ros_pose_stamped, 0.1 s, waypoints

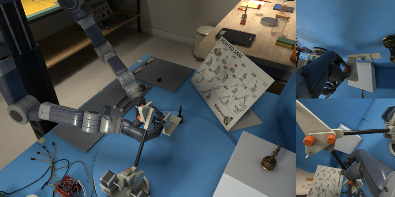R 650 -41 207, 46 89 2, 83 -43 -35, 5, tips 15 35 124, 21 56 125, 4 56 126, -12 50 122, -28 52 109. L 626 37 127, 100 -7 1, 3 55 83, 3, tips 15 -34 124, 16 -59 126, 6 -45 63, -10 -43 56, -22 -42 51. Base. Camera 901 -576 816, -37 67 -65, 88 48 -1
right_pose: {position: {x: 0.6501, y: -0.0407, z: 0.2068}, orientation: {x: -0.652, y: -0.250, z: -0.537, w: 0.473}}
right_gripper: {position: 0.0054}
right_thumb: {thumb_x: 0.0154, thumb_y: 0.0353, thumb_z: 0.1242}
right_index: {index_x: 0.0208, index_y: 0.0559, index_z: 0.1255}
right_middle: {middle_x: 0.0042, middle_y: 0.0555, middle_z: 0.1257}
right_ring: {ring_x: -0.0122, ring_y: 0.0496, ring_z: 0.1217}
right_little: {little_x: -0.0276, little_y: 0.0516, little_z: 0.1091}
left_pose: {position: {x: 0.6260, y: 0.0369, z: 0.1269}, orientation: {x: 0.352, y: 0.608, z: 0.314, w: 0.639}}
left_gripper: {position: 0.0028}
left_thumb: {thumb_x: 0.0154, thumb_y: -0.0345, thumb_z: 0.1243}
left_index: {index_x: 0.0157, index_y: -0.0590, index_z: 0.1257}
left_middle: {middle_x: 0.0061, middle_y: -0.0454, middle_z: 0.0630}
left_ring: {ring_x: -0.0102, ring_y: -0.0430, ring_z: 0.0559}
left_little: {little_x: -0.0217, little_y: -0.0416, little_z: 0.0507}
base: {forward: 0.0000, left: 0.0000, turn_left: 0.000}

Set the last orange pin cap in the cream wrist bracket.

right_gripper: {position: 0.0000}
right_thumb: {thumb_x: 0.0171, thumb_y: 0.0514, thumb_z: 0.1183}
right_index: {index_x: 0.0201, index_y: 0.0467, index_z: 0.1219}
right_middle: {middle_x: 0.0046, middle_y: 0.0504, middle_z: 0.1232}
right_ring: {ring_x: -0.0122, ring_y: 0.0500, ring_z: 0.1217}
right_little: {little_x: -0.0276, little_y: 0.0520, little_z: 0.1091}
left_pose: {position: {x: 0.6262, y: 0.0368, z: 0.1267}, orientation: {x: 0.352, y: 0.608, z: 0.314, w: 0.639}}
left_gripper: {position: 0.0000}
left_thumb: {thumb_x: 0.0154, thumb_y: -0.0339, thumb_z: 0.1243}
left_index: {index_x: 0.0157, index_y: -0.0591, index_z: 0.1257}
left_middle: {middle_x: 0.0060, middle_y: -0.0454, middle_z: 0.0629}
left_ring: {ring_x: -0.0103, ring_y: -0.0433, ring_z: 0.0557}
left_little: {little_x: -0.0209, little_y: -0.0406, little_z: 0.0515}
base: {forward: 0.0000, left: -0.0002, turn_left: -0.001}
